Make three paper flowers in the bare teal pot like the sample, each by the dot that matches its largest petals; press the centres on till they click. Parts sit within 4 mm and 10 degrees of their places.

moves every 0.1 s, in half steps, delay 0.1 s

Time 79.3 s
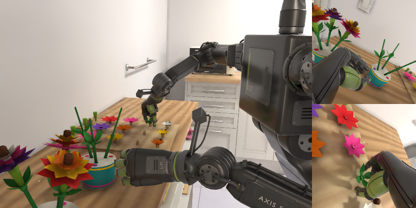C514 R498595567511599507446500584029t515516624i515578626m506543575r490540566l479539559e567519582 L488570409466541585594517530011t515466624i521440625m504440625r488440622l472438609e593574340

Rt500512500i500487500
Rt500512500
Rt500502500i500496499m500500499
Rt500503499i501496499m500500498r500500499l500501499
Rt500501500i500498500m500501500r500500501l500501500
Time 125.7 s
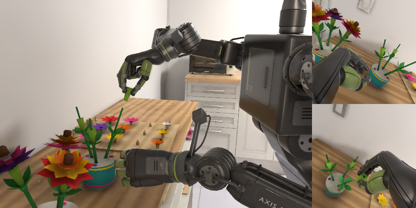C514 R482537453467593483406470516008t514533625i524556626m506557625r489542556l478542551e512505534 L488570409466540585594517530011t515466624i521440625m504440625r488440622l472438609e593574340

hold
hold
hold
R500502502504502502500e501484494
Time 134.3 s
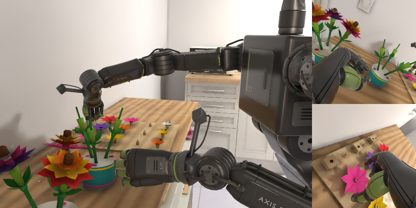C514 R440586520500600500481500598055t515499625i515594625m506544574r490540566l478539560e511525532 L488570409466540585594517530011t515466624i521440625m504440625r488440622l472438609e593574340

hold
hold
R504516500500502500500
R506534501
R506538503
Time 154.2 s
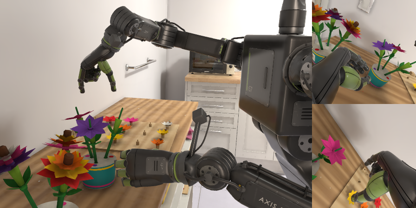C514 R457540476508597523400506507056t515498625i515595626m506544574r490540566l478539560e512499529 L488570409466540585594517530011t515466624i521440625m504440625r488440622l472438609e593574340

R497518612497536506500
R496522610497536506500
R496524610497538506500
R498526610495538506500
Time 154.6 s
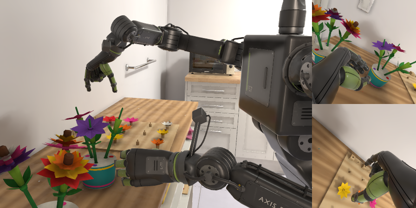C514 R456544500509598518406503534056t515498625i515595626m506544574r490540566l478539560e518503544 L488570409466540585594517530011t515466624i521440625m504440625r488440622l472438609e593574340

R498528608495536507500
R498532606497536508500
R496534606497538506500
R496538604497538506500
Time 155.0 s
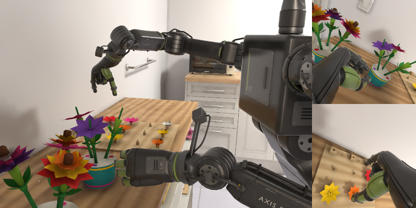C514 R455551523509599512419500558056t515498625i515595626m506544574r490540566l478539560e525507556 L488570409466540585594517530011t515466624i521440625m504440625r488440622l472438609e593574340

R498540604497536508500
R498542602497536508500
R499546600495538507500
R497550598495538507500
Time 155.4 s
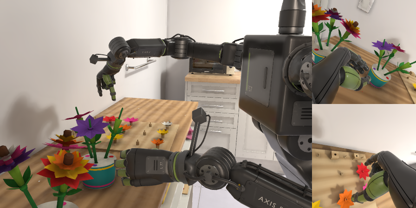C514 R454561545507600507438499579056t515498625i515595626m506544574r490540566l478539560e531512563 L488570409466540585594517530011t515466624i521440625m504440625r488440622l472438609e593574340

R497552596497538506500
R498558592497536506500
R500562587497536508500
R502560573497532508500
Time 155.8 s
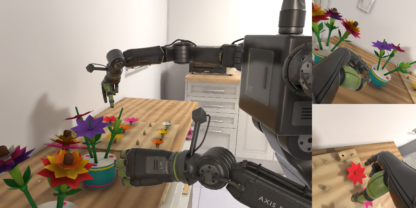C514 R453573566504600502462500593056t515498625i515595626m506544574r490540566l478539560e534517565 L488570409466541585594517530011t515466624i521440625m504440625r488440622l472438609e593574340

R500552554497526506500
R500542532500520504500
R502530516500514502500
R501518506500508502500
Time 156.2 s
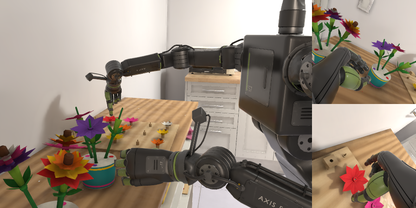C514 R452585576501600500480500598056t515498625i515595626m506544574r490540566l478539560e533522564 L488570409466541585594517530011t515466624i521440625m504440625r488440622l472438609e593574340

R502506500
hold
hold
hold
hold
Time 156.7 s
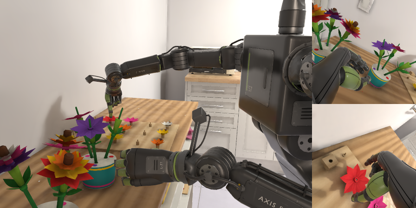C514 R452586577500600500482500598056t515498625i515595626m506544574r490540566l478539560e532524563 L488570409466540585594517530011t515466624i521440625m504440625r488440622l472438609e593574340

hold
R500496496
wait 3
R502514498
R504532498
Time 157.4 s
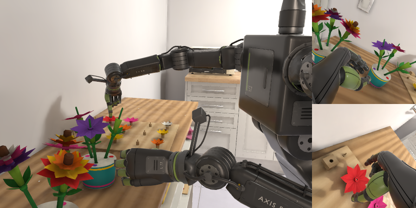C514 R452586577500600500482500598056t515498625i515595626m506544574r490540566l478539560e532524563 L488570409466541585594517530011t515466624i521440625m504440625r488440622l472438609e593574340

R504538500
R502532500
R502524498
R502516498
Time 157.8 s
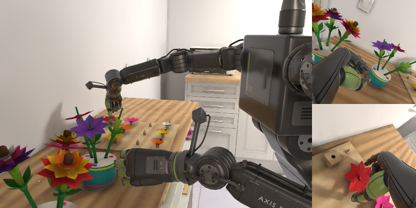C514 R452594577500600500482500598056t515498625i515595626m506544574r490540566l478539560e531527562 L488570409466541585594517530011t515466624i521440625m504440625r488440622l472438609e593574340

R502506500
hold
hold
Rt500504500i500495500
Rt500510500i500489500
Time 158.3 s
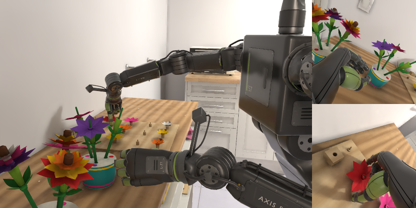C514 R452596577500600500482500598056t515498625i515595626m506544574r490540566l478539560e531528562 L488570409466540585594517530011t515466624i521440625m504440625r488440622l472438609e593574340

Rt500510500i500489500
Rt500509500i500496500
Rt500502500i500496500
Rt500502500
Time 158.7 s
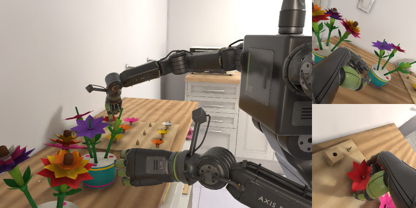C514 R452596577500600500482500598040t515509625i515584626m506544574r490540566l478539560e531528562 L488570409466540585594517530011t515466624i521440625m504440625r488440622l472438609e593574340

Rt500502500
Rt500501500i500499500r500500499l500500499
R502494498m500500498r500501498l501500498
R502480498t500502500i500498500r500500497
R505464493502498502500m500500497r500500498l500500498
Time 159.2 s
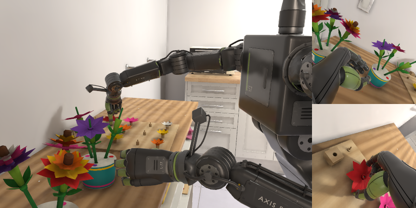C514 R452596577500600500482500598039t515509625i515583626m506544573r490540565l479539559e531528562 L488570409466541585594517530011t515466624i521440625m504440625r488440622l472438609e593574340

R512448467502490504500r499500498
R519442438501480506500
R523440418501476508500
R526444408501474508500
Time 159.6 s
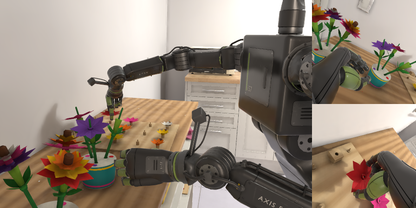C514 R454587570497600501474499597038t515510625i515583626m506544571r490540563l478539557e535523566 L488570409466540585594517530011t515466624i521440625m504440625r488440622l472438609e593574340

R529448405499472510500
R527450402499472510500
R527452402501474508500
R527452400501474508500
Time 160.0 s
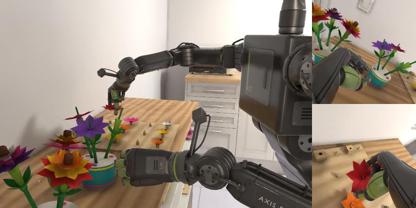C514 R459575550490599500456495590038t515510625i515583626m506544570r490540563l478539557e539520569 L488570409466540585594517530011t515466624i521440625m504440625r488440622l472438609e593574340

R527454400499472508500
R527456400499472508500e483482490
R527456400501472508500
R527458400501472508500
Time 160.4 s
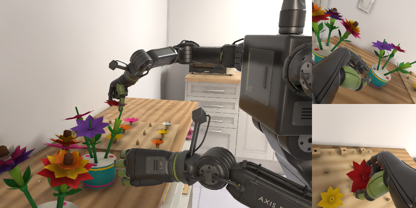C514 R464566529483599498439491579038t515510625i515583626m506544570r490540563l478539557e538517568 L488570409466540585594517530011t515466624i521440625m504440625r488440622l472438609e593574340

R527458400501472508500
R527458400501474508500
R525460400499474510500
R526462398499472510500
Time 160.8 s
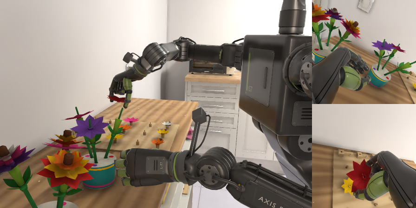C514 R470557507477597496425486565038t515510625i515583626m506544570r490540563l478539557e531514563 L488570409466540585594517530011t515466624i521440625m504440625r488440622l472438609e593574340

R525464400501472508500
R526466398501472508500
R526468398501474510500
R524468398501474510500
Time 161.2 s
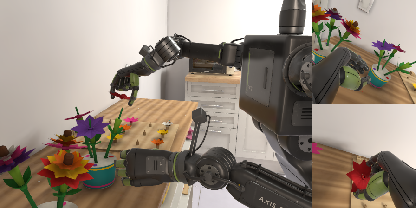C514 R474549485472596491415480548038t515510625i515583626m506544570r490540563l478539557e522512552 L488570409466540585594517530011t515466624i521440625m504440625r488440622l472438609e593574340

R522472398501472508500
R519480402501474508500
R515488417499478508500
R509498439499484506500
